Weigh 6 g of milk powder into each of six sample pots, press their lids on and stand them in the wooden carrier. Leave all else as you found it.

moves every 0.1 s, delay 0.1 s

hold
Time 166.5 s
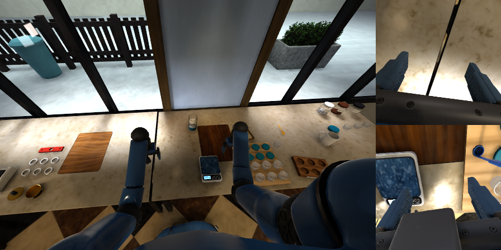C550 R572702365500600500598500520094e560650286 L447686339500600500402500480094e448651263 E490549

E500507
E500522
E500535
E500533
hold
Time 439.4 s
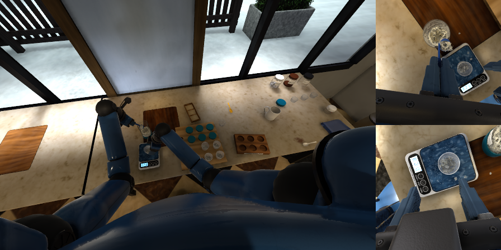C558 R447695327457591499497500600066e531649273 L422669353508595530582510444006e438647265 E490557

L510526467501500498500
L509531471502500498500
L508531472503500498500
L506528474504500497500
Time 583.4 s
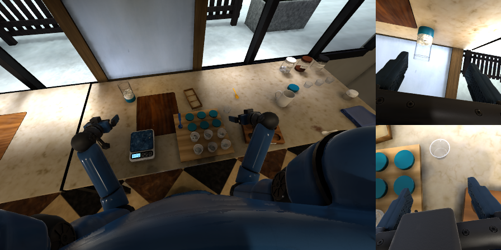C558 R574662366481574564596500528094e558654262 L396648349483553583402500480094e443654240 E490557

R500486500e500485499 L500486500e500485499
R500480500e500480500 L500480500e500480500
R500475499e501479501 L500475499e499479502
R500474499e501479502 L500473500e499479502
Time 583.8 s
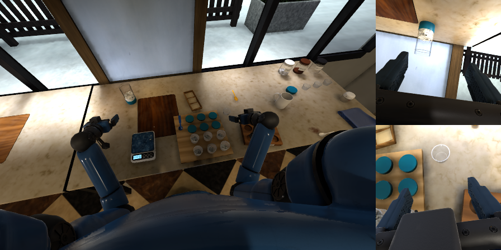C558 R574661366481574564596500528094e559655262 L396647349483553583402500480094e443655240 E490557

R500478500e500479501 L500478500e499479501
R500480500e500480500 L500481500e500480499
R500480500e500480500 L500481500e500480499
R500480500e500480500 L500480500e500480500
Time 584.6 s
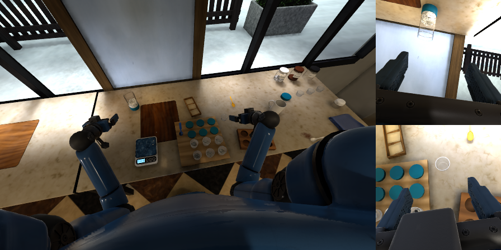C558 R574660366481574564596500528094e559655263 L396646349483553583402500480094e443655241 E490557

R500481499e500480499 L500481499e501480499
R500483499e499480498 L500483499e501480498
R500487500e499481497 L500487500e502481497
L500494500
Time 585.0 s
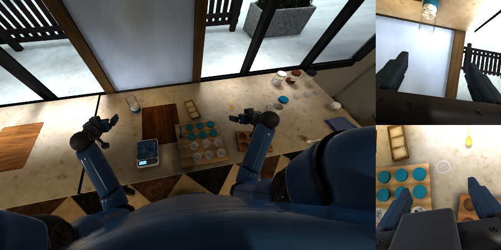C558 R574661366481574564596500528094e559655262 L396647349483553583402500480094e443655240 E490557

hold
hold
hold
hold
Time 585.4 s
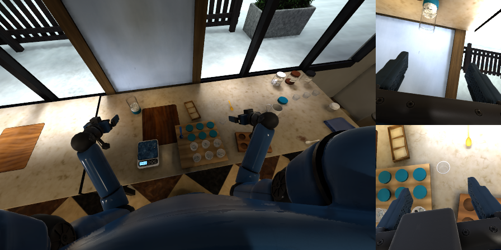C558 R574662366481574564596500528094e558654262 L396648349483553583402500480094e443654240 E490557

R496506500497497498496
R491514501494494496500
R486521502492491494500
R483526502490489493500
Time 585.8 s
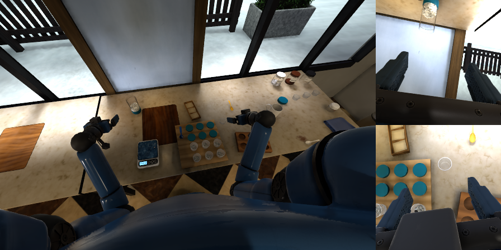C558 R572665366481578560594498533094e559654263 L396648349483553583402500480094e443654240 E490557

R482527502489488492496
R482527501489488492500
R482527501489488492496
R483527501489488492500
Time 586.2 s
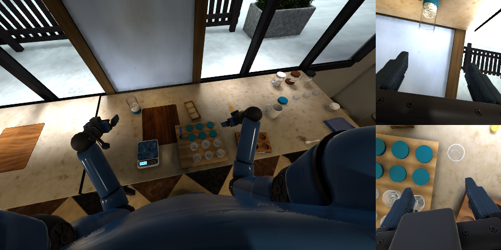C558 R564679367482589541586494551082e558653268 L396648349483553583402500480094e443654240 E490557

R483527501489488493496
R483526502489488493500
R483526502489488492496
R484526502489488492500
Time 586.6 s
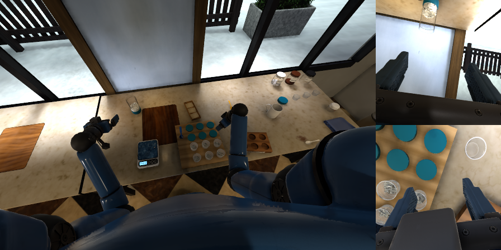C558 R556691367487597522574494567074e557651275 L396648349483553583402500480094e443654240 E490557

R484526502489488492496
R484525501489488493500
R487521501491490494500
R490515501493493495500
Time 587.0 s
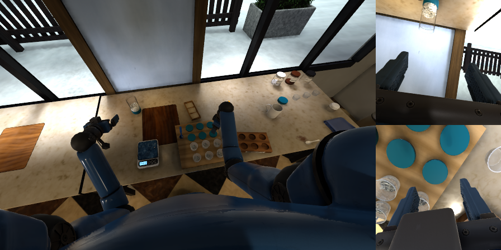C558 R549702368496600504559499580070e554648284 L396648349483553583402500480094e443654240 E490557

R495508500497496497500
R499502500
R500500499500500500497
R500499500500500500497
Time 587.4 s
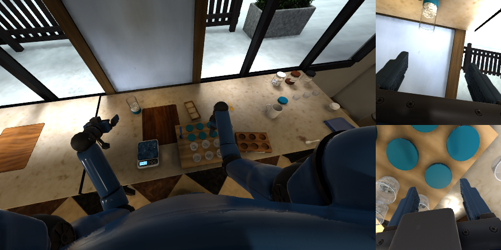C558 R547706368500600500555500583070e552647288 L396648349483553583402500480094e443654240 E490557

hold
hold
hold
hold
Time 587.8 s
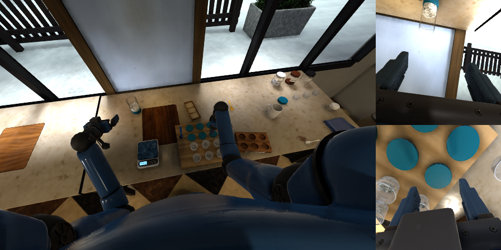C558 R547706368500600500555500583067e552647288 L396648349483553583402500480094e443654240 E490557

R500507499
R500515499
R500523499
R500527500
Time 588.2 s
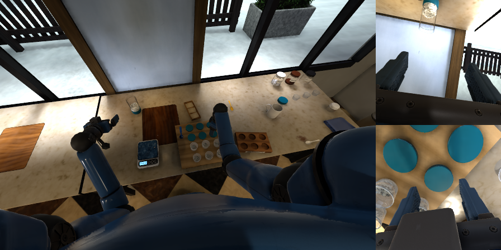C558 R547710368500600500555500583067e552647288 L396648349483553583402500480094e443654240 E490557

R500525500
R500518500
R500509500
hold
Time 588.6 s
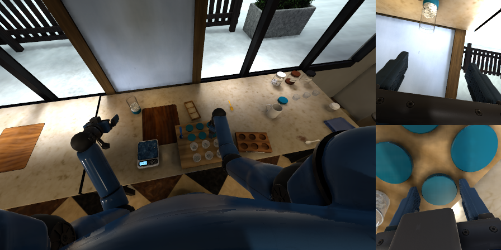C558 R547720368500600500555500583067e552646289 L396648349483553583402500480094e443654240 E490557

hold
R500499499500500501460
R501500499500500501460
R501500500500500500460
hold
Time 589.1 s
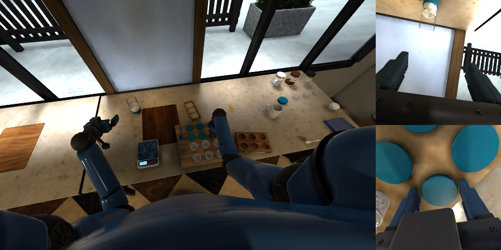C558 R547720368500600500555500583067e552646289 L396648349483553583402500480094e443654240 E490557

hold
R500499500500500500460
R500499500500500500490
R500500500500500500490
R500500500500500500490
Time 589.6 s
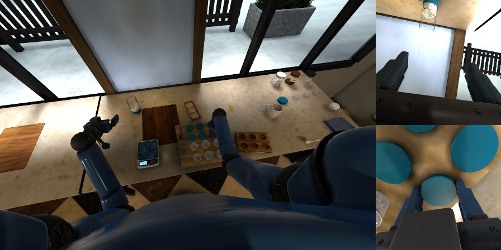C558 R547720368500600500555500583057e552646290 L396648349483553583402500480094e443654240 E490557

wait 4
R500492500
R500482499
R499469496
R499461490
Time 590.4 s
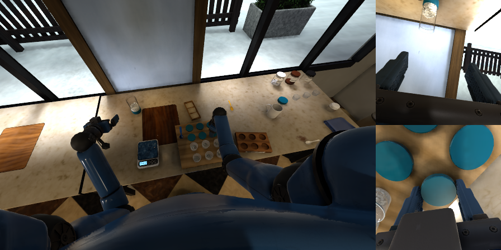C558 R547716368500600500555500583057e552647289 L396648349483553583402500480094e443654240 E490557

R498472474
R496488461
R496496465
R498499477
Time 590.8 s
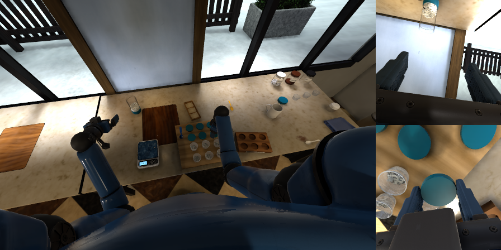C558 R546705358500600500555500583057e553651278 L396648349483553583402500480094e443654240 E490557

R499501488
R500501497
hold
hold
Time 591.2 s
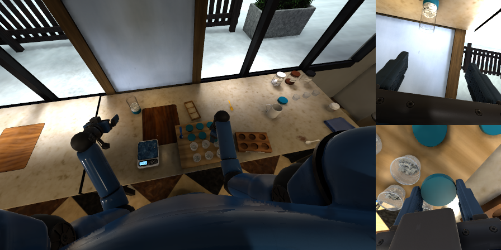C558 R546704352500600500555500583057e553652272 L396648349483553583402500480094e443654240 E490557

R506502495
R512505491
R514510490
R513514492
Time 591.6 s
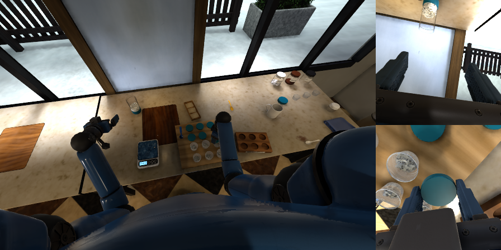C558 R549706350500600500555500583057e554653270 L396648349483553583402500480094e443654240 E490557

R508513495
R503509499
R500508500
R500508500
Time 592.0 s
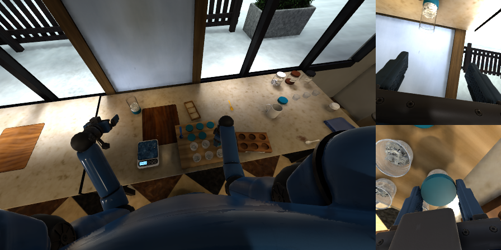C558 R552711348500600500555500583057e554653268 L396648349483553583402500480094e443654240 E490557

R500508499
R500509499
hold
hold
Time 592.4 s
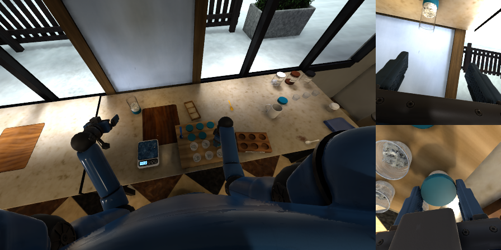C558 R552713349500600501555499583057e554653269 L396648349483553583402500480094e443654240 E490557

hold
R500505499
R500502499
R500500499
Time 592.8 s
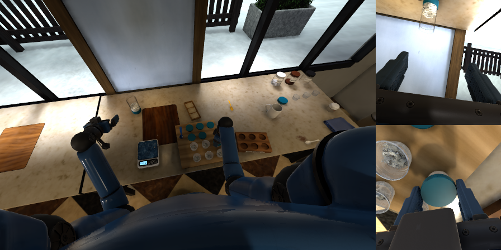C558 R552713348500600501555500583057e554653268 L396648349483553583402500480094e443654240 E490557

R500498499499500500510
R500497499500500500508
hold
hold
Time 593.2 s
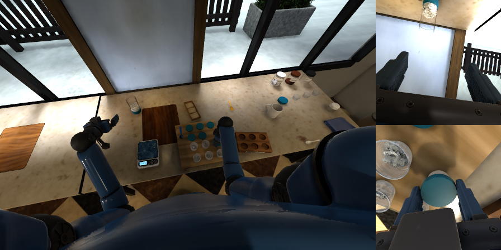C558 R552712348500600500555500583057e554653267 L396648349483553583402500480094e443654240 E490557

hold
R500496500
R500493500
R500491500
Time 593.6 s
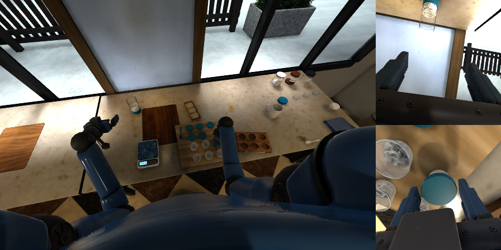C558 R552711348500600500555500583065e554653267 L396648349483553583402500480094e443654240 E490557

R500492500
R500495500
hold
hold
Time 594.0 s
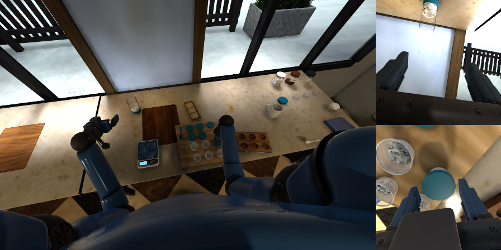C558 R552708348500600500555500583065e554653267 L396648349483553583402500480094e443654240 E490557

R500500500500500500475
hold
hold
hold
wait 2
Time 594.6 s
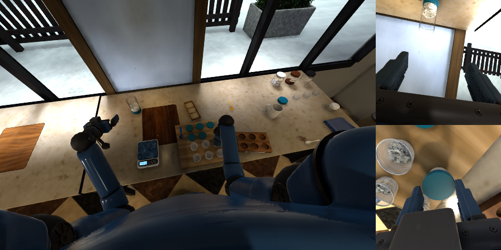C558 R552708348500600500555500583047e554653267 L396648349483553583402500480094e443654240 E490557

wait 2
R500500500
R500503500
R500507500
R500508500
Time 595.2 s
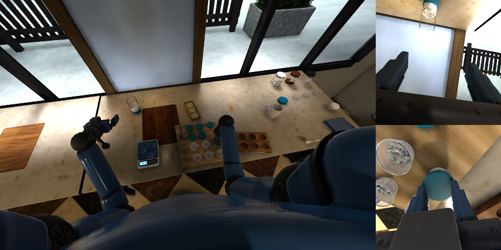C558 R552709348500600500555500583040e554653267 L396648349483553583402500480094e443654240 E490557

R500508500
R500510500
R500513500
hold
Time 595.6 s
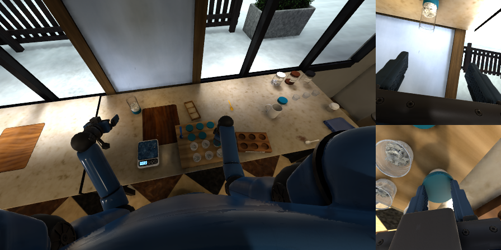C558 R552711349500600501555499583040e554653269 L396648349483553583402500480094e443654241 E490557

hold
hold
R500508499
R500504499
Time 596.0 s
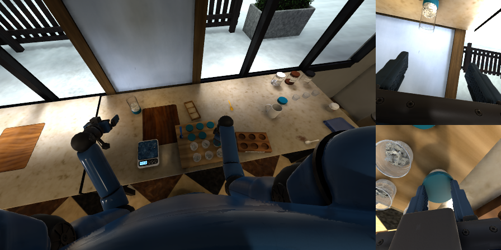C558 R552711349500600501555499583040e554653269 L396648349483553583402500480094e443654241 E490557

R500499499
R500496499499500500526
R500495500
hold
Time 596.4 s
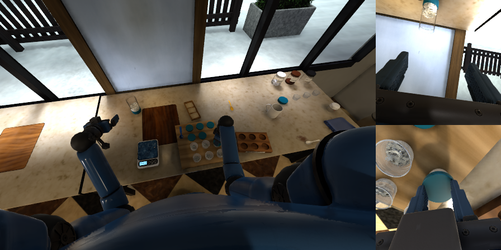C558 R552710347500600500555500583040e554653267 L396648349483553583402500480094e443654239 E490557

hold
hold
hold
hold
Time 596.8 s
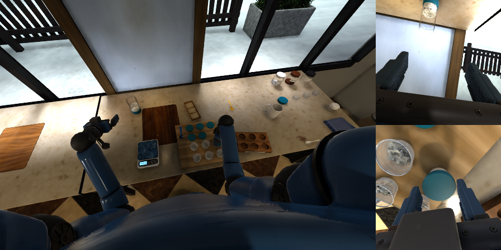C558 R552709348500600500555500583066e554653268 L396648349483553583402500480094e443654240 E490557

hold
R500500499
R500503499
R500506500
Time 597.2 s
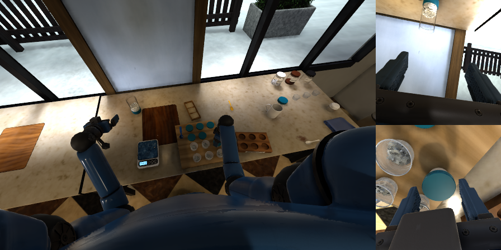C558 R552709348500600500555500583066e554653268 L396648349483553583402500480094e443654240 E490557

R500507500
R500507500
hold
hold
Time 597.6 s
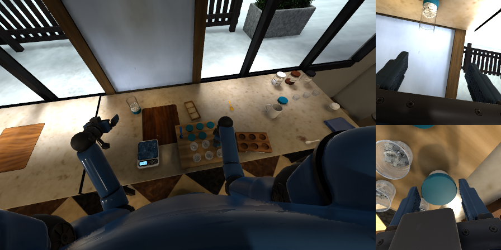C558 R552713348500600499555500583066e554653268 L396648349483553583402500480094e443654240 E490557

R500500500500500500460
R500500500500500500460
R500499500500500500460
hold
R500500500500500500460
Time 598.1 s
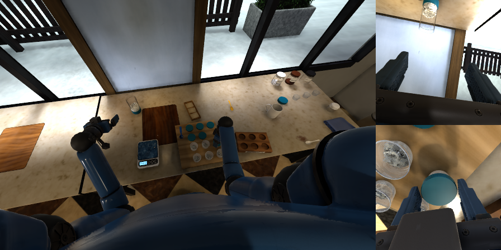C558 R552712348500600499555500583058e554653268 L396648349483553583402500480094e443654240 E490557

R500500500500500500490
R500500500500500500490
R500500500500500500490
hold
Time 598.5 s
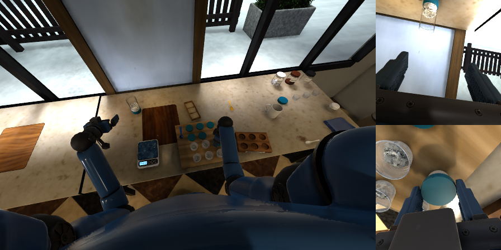C558 R552712348500600499555500583057e554653268 L396648349483553583402500480094e443654240 E490557

hold
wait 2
R501492500
R502483500
R506471501
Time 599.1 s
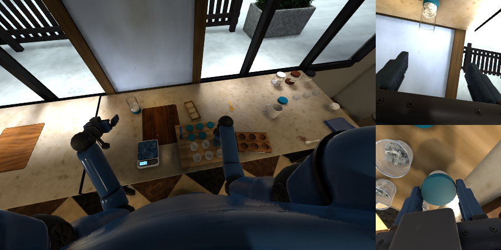C558 R552710348500600500555500583057e554653268 L396648349483553583402500480094e443654240 E490557

R513465503
R529476507
R545492511500500500500
R553500513
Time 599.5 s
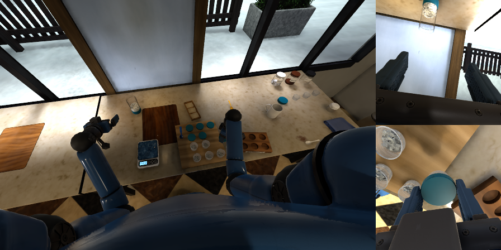C558 R559699350500600500555500583057e556653271 L396648349483553583402500480094e443654240 E490557

R553501513
R553501512
R552501512
R552500512
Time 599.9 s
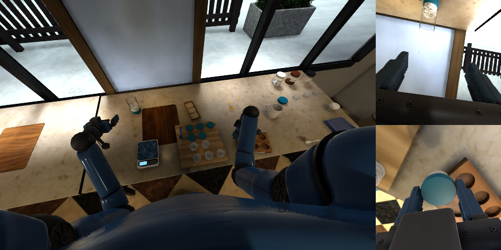C558 R582699355499600500555501583057e562650279 L396648349483553583402500480094e443654240 E490557

R553500513
R553500513
R552501512
R551501512
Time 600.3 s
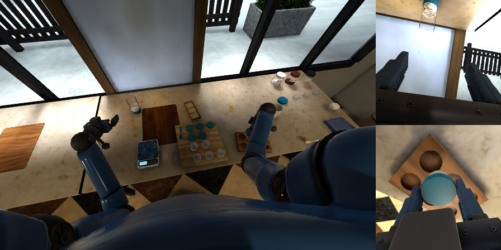C558 R608700362500600500555501583057e572645289 L396648349483553583402500480094e443654240 E490557

R548500511
R536499509
R522499506
R510499502
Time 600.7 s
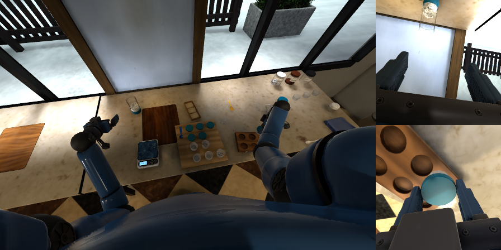C558 R626700367500600500555500583057e583636299 L396648349483553583402500480094e443654240 E490557

R503499500
R500500500
hold
hold
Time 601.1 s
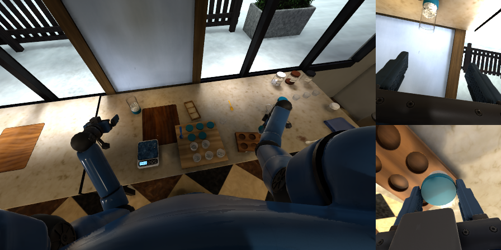C558 R628700367500600500555500583057e585634300 L396648349483553583402500480094e443654240 E490557

R505500496
R510502492
R513509489
R513515489
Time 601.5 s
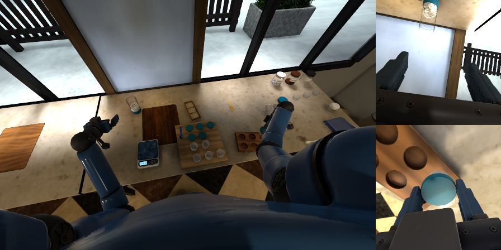C558 R631701365500600500555500583057e586634299 L396648349483553583402500480094e443654240 E490557

R509518494
R503519498
R500516500
R499513500
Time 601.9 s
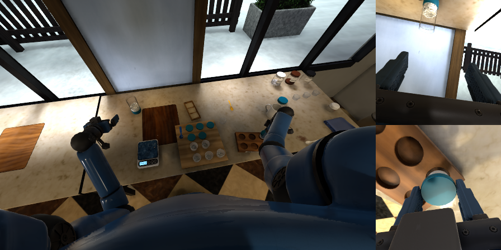C558 R634709363500600500555500583057e588633299 L396648349483553583402500480094e443654240 E490557

R499510500
R500509500
R500505500
hold
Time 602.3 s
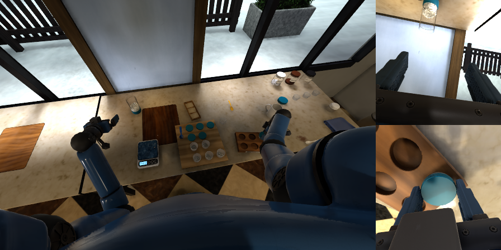C558 R634713363500600500555500583057e589632300 L396648349483553583402500480094e443654240 E490557

hold
R500501500500500500511
hold
hold
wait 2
